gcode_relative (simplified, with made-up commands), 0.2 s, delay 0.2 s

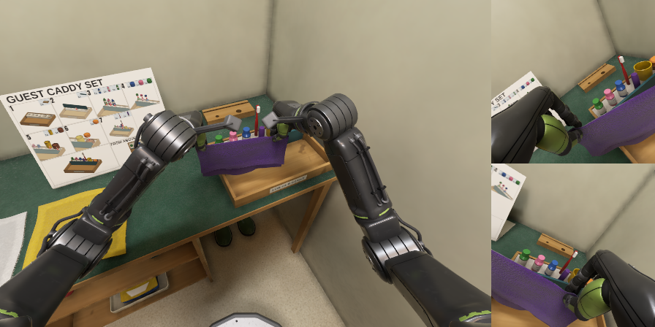R 555 -76 215, 24 19 -95, 94 19 27, 2, tips 14 32 123, 17 48 125, 4 51 124, -12 46 121, -27 49 110. L 518 111 214, 28 -8 -96, -94 -20 -26, 6, tips 14 -34 123, 19 -48 125, 4 -62 124, -12 -50 122, -28 -51 109. Base. Head 0 48. Camera 102 1 601, 67 0 -75, 0 -100 0

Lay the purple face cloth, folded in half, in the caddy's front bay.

T1 G91 G1 X18.6 Y-12.9 Z-0.2 A-0.1 B-0.4 C2.2 S0.0
T2 G91 G1 X11.5 Y-14.9 Z-0.3 A-0.1 B0.1 C2.1 S0.0
